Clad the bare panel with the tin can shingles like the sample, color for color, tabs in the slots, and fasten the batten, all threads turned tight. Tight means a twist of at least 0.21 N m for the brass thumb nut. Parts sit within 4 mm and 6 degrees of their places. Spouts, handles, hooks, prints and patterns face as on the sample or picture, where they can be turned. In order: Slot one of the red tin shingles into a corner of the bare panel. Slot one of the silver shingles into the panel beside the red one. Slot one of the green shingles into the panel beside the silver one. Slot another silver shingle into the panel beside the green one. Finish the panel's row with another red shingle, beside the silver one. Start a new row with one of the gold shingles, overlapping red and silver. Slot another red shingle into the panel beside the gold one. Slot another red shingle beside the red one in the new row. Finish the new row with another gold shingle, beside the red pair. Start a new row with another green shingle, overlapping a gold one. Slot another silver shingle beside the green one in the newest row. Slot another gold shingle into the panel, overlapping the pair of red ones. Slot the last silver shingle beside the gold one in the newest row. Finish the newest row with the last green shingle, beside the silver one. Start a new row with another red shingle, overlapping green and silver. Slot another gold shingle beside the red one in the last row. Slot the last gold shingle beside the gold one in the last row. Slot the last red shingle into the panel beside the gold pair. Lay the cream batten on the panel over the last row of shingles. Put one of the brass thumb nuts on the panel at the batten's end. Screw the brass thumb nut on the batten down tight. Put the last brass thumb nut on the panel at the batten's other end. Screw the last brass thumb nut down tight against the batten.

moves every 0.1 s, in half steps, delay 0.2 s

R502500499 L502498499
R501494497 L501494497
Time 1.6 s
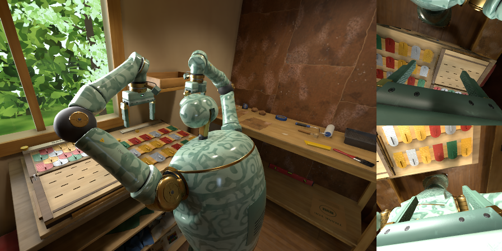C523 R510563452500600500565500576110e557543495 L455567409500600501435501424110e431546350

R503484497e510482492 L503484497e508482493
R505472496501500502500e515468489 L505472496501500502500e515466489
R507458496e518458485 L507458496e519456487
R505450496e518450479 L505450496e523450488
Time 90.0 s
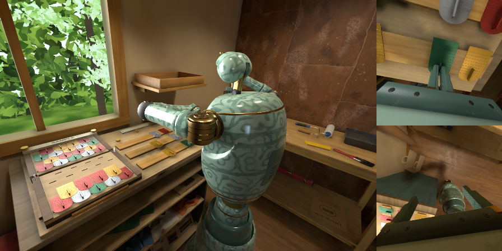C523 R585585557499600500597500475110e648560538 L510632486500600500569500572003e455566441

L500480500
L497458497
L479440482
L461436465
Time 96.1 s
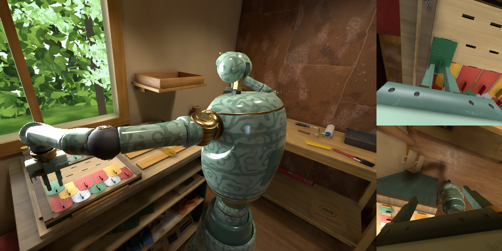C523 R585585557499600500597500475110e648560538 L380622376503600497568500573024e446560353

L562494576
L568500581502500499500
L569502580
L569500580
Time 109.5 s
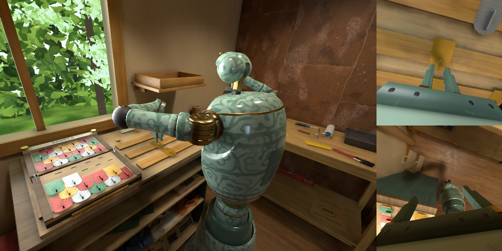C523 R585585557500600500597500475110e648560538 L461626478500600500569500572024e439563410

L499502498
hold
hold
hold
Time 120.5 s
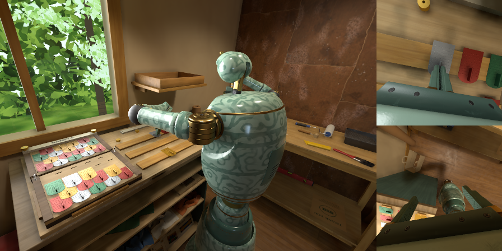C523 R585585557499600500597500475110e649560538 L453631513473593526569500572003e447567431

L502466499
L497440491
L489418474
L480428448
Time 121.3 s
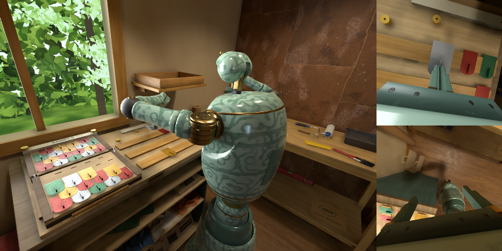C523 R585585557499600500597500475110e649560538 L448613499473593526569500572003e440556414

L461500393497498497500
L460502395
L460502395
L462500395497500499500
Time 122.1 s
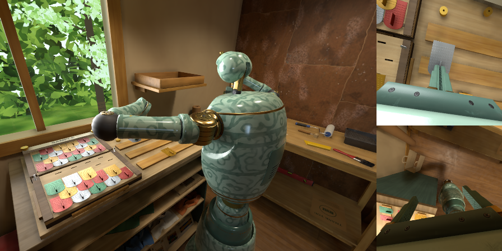C523 R585585557499600500597501475110e649560538 L430613453474593525569500573003e441557365

L461500397497500499500
L461500397
L461500397
L461502397499500498500
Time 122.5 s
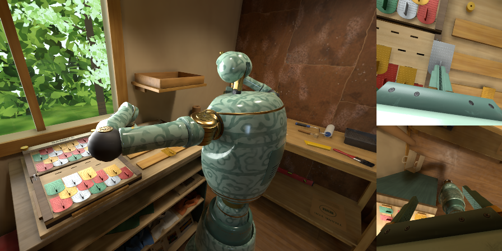C523 R585585557499600500597500475110e649560538 L422613430475594524569500572003e452561344

L462508401
L471520421
L485532456
L495532485498498501500e506508498
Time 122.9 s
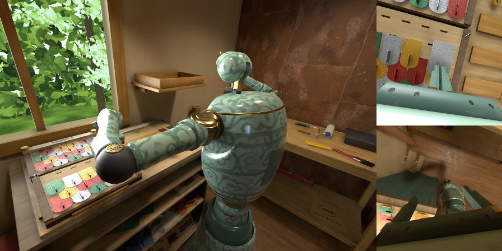C523 R585585557499600500597501475110e649560538 L413615408476594524569499572003e463564332

L499522496e499506503
L500508500e499502503
L502504499e501500502
Le499500503
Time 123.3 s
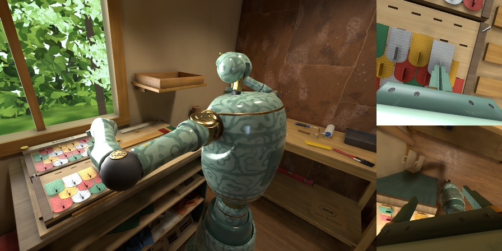C523 R585585557500600500597500475110e648560538 L412620405476594523569500573003e464565331

hold
hold
hold
L490502508500502500500
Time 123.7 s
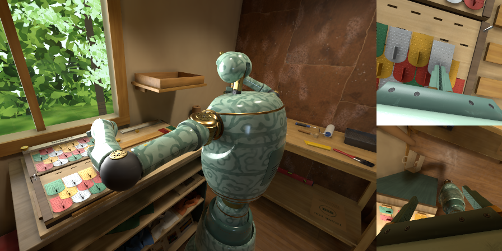C523 R585585557499600500597500475110e648560538 L412621405476594523569500573003e464565331

L483504512
L489508510
L497510503
L500512500
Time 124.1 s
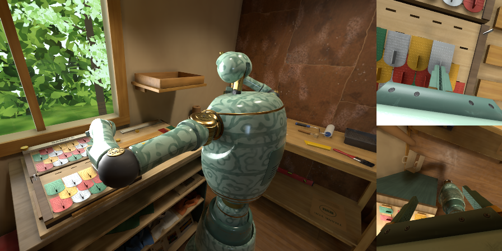C523 R585585557500600500597500475110e649560538 L410622407476594523569500572003e462565333

L501514497
L501512497
L500508500
hold
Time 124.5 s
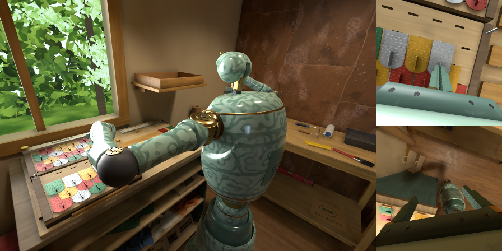C523 R585585557499600500597500475110e649560538 L410625407476594523569500572003e462565333

L502500499
hold
hold
L500500500500500500521
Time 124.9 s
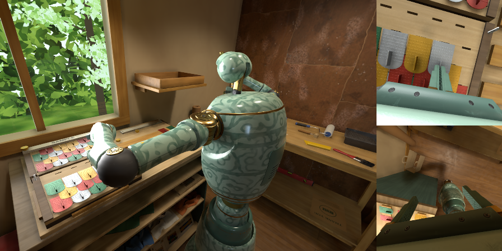C523 R585585557499600500597500475110e649560538 L410625407476594523569500572003e462565333

hold
hold
hold
L500496500
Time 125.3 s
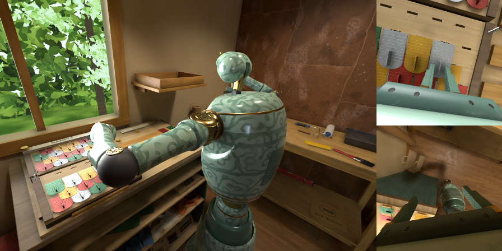C523 R585585557499600500597500475110e648560538 L410626407476594523569500572024e462565334

L500484500
L503472503
L514470523
L524474547
L537486572
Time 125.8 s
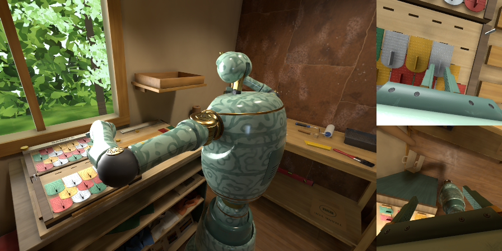C523 R585585557499600500597500475110e648560538 L410622408476594523569500572024e461565334

L547496588
L551498593
L551498595503500501500e449480568
L551500595e452480577
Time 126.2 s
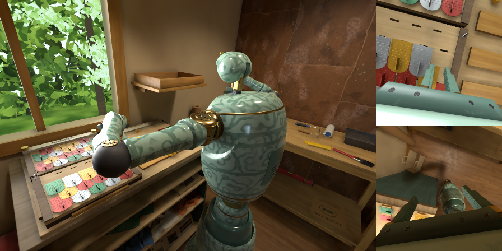C523 R585585557500600500597500475110e648560538 L419619424476594523569500572024e452563345

L549498595e454484588
L551502595e458488595
L551500595e465488601
L551498595503502501500e473490600
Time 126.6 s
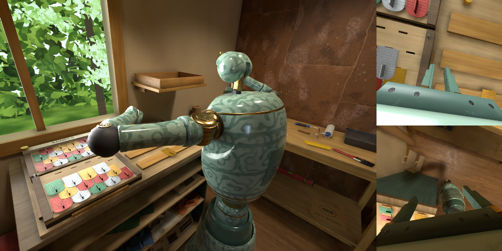C523 R585585557500600500597500475110e648560538 L430619446475594524569500572024e441559364

L549498593e481494606
L549500595e488494608
L551500595501500502500
L551498595
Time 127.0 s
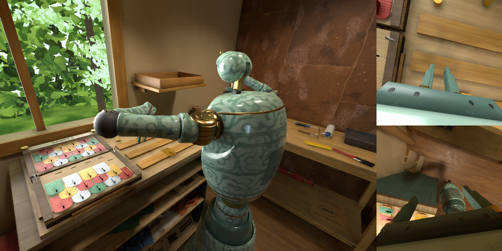C523 R585585557500600500597500475110e649560538 L441619467475594524569500572024e437557388

L551500593
L549498593
L549498593503500501500
L549498595
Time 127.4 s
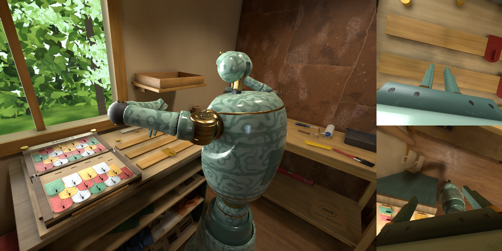C523 R585585557500600500597500475110e649559538 L452619488474594524569501572024e440557412

L549498593503502501500
L549498595
L549498595503500501500
L549498593
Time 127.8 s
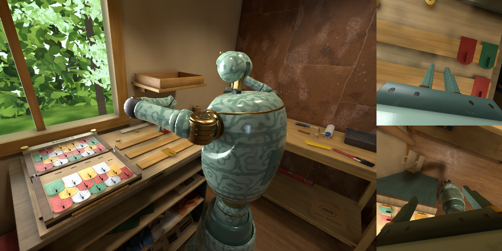C523 R585585557500600500597500475110e649559538 L464619509474593525569500572024e449558434

L549498593
L547500594503502501500
L542504587503502503500
L528518556
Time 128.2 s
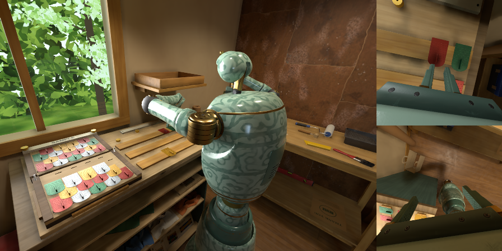C523 R585585557500600500597500475110e649559538 L475619531474593525569500572024e466560452

L511528526
L501522508
L498512501
hold
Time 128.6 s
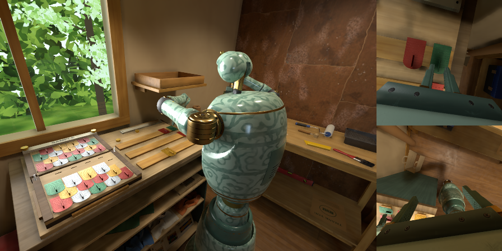C523 R585585557500600500597500475110e649560538 L480624541473593525570501572024e475564458

L497502499
hold
hold
hold
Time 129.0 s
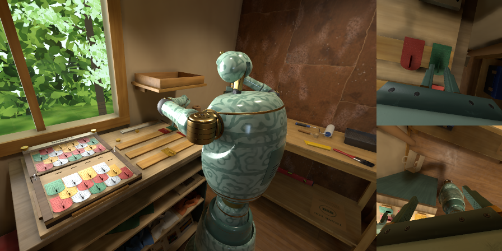C523 R585585557499600500597500475110e649560538 L480625541473593526570500572024e475565458

L500512500502498499500
L500526500
L500526500500498500500
L500516500
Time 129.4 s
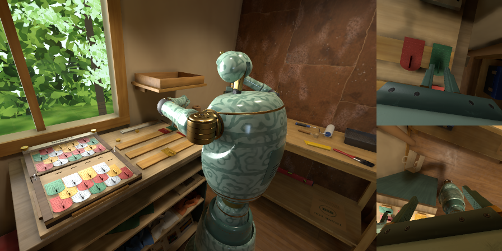C523 R585585557499600500597500475110e649560538 L480627541473593526569500572024e475567458

L499508498
hold
hold
L502498499500500500476
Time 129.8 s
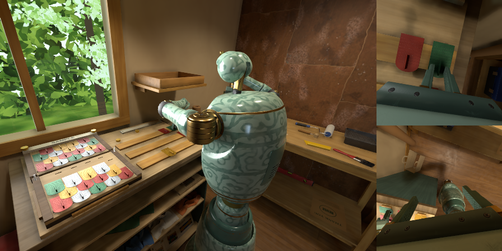C523 R585585557499600500597500475110e649560538 L480631541473593526569500573024e476568458

hold
hold
hold
L500496500
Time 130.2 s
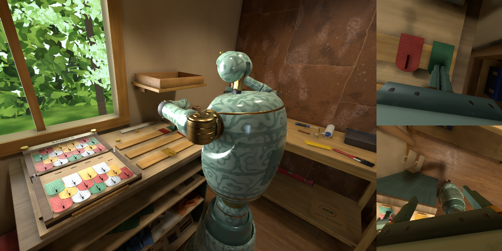C523 R585585557499600500597500475110e649560538 L480631541473593526569500573003e476568459

L500478500
L499454496
L492428484
L484418465
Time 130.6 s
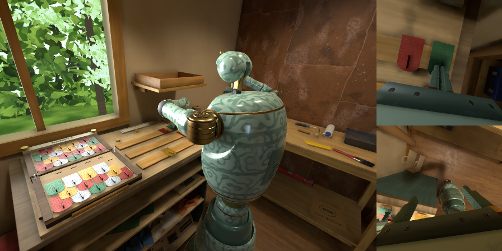C523 R585585557499600500597500475110e649560538 L480626541473593526569500573003e475565458

L470442436
L459472410497500499500
L453490400497500497500
L453498398
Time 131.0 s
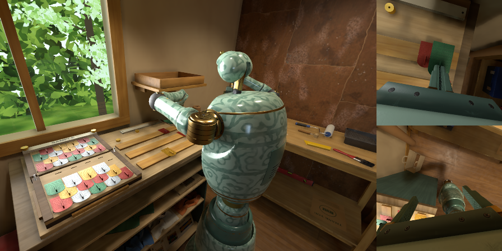C523 R585585557499600500597500475110e649560538 L474613529473592527569499573003e461556448

L454500397
L454500397
L454502397497498499500
L454502397
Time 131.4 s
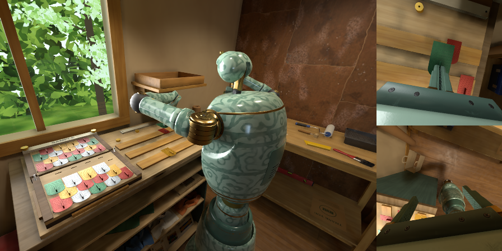C523 R585585557499600500597501475110e649560538 L464613506473593526569499572003e446553428

L454500397497500499500
L454500397
L454500397497500497500
L454502397
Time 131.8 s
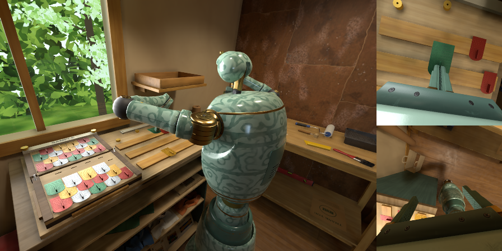C523 R585585557499600500597501475110e649560538 L454613484474593526569499573003e438553405

L454502397
L453500398
L453500398497500499500
L454500397
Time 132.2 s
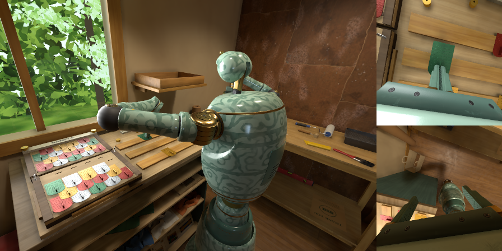C523 R585585557499600500597501475110e649560538 L444613462475593525569499573003e438555379

L454500397
L455500399
L455500399497500499500
L456500401
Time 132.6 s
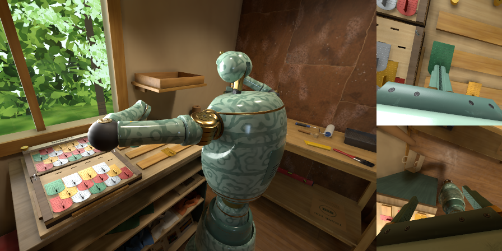C523 R585585557499600500597501475110e649560538 L433613440475594525569499572003e446559354

L454506402
L459516410
L474526441498498501500
L489534474e516512486
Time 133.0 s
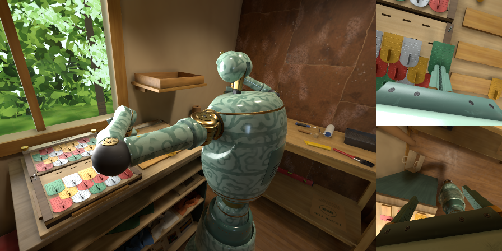C523 R585585557499600500597501475110e649560538 L424614419476594524569499572003e458563336

L497528492
L500514500
L500506500
hold
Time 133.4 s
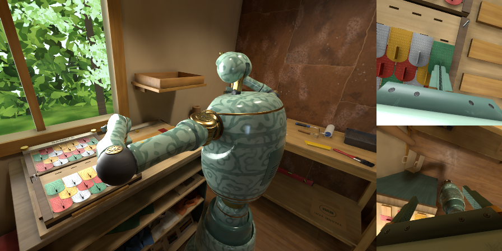C523 R585585557499600500597500475110e648560538 L422620415476594523568500573003e460565335

hold
hold
L492502507500502500500
L484506514
L487508513
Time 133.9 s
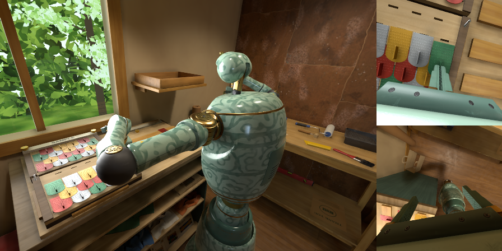C523 R585585557499600500597500475110e648560538 L422621415476594523569500573003e459565335

L497510503
L501512497
L501514497
L500512500
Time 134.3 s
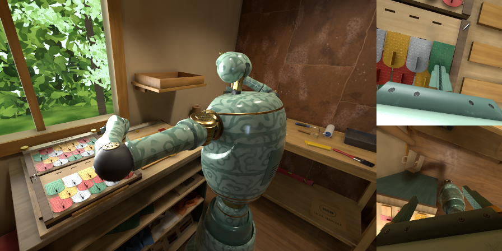C523 R585585557499600500597500475110e648560538 L420623417476594523569500572003e458564337

L500508500
L502504499
hold
hold
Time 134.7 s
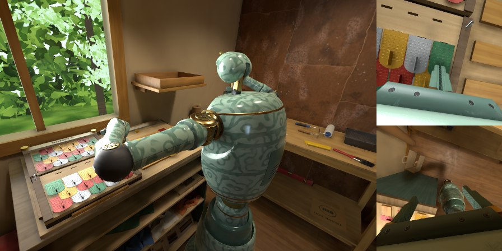C523 R585585557499600500597500475110e648560538 L420625417476594523569500572003e458564337

hold
L500498500
hold
L500498500
L500498500500500500521
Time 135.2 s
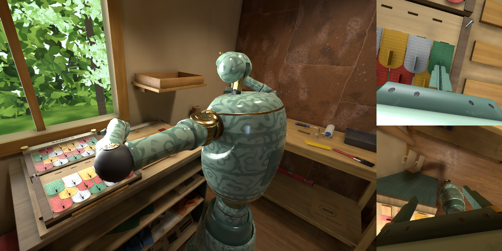C523 R585585557499600500597500475110e648560538 L420625417476594523569500572003e458564337

hold
hold
hold
L501496497
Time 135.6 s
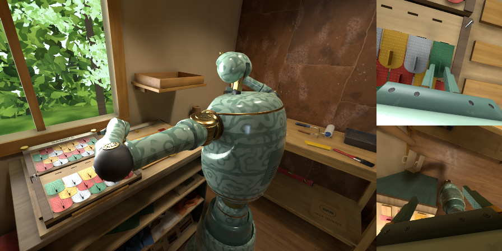C523 R585585557499600500597500475110e648560538 L420625417476594523569500572024e458564337

L501484497
L503472503
L516474522497500499500
L534482543497500497500
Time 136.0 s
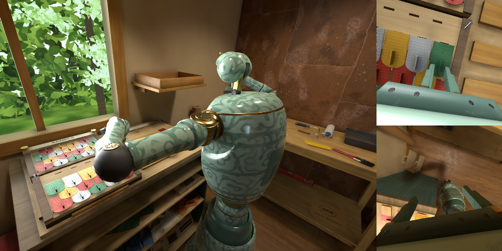C523 R585585557499600500597500475110e648560538 L420622417476594523569500572024e458564337

L548490562496500495500
L559496575496500495500e449478568
L563500578494502496500e449470579
L563498578494502496500e453476590
